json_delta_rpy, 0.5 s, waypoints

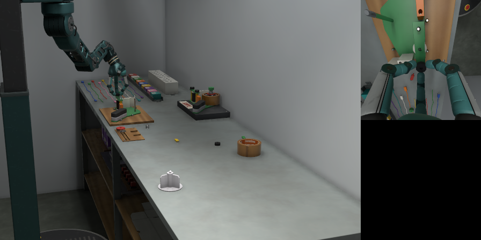R 396 431 901, -1 0 -100, -83 56 1, 24, tips 0 -20 153, 18 10 152, -18 10 152. Base. Camera -117 -2298 1526, 29 92 -27, 95 -30 0

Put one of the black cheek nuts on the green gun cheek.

{"arm": {"position": {"x": -0.5, "y": 1.0, "z": -0.3}, "rotation": {"roll": 0.2, "pitch": -0.2, "yaw": 65.0}, "grip": 0.17, "thumb": {"thumb_x": 0.0, "thumb_y": -2.3, "thumb_z": -0.1}, "index": {"index_x": -0.2, "index_y": 0.3, "index_z": 0.0}, "middle": {"middle_x": 0.4, "middle_y": 0.4, "middle_z": -0.1}}}
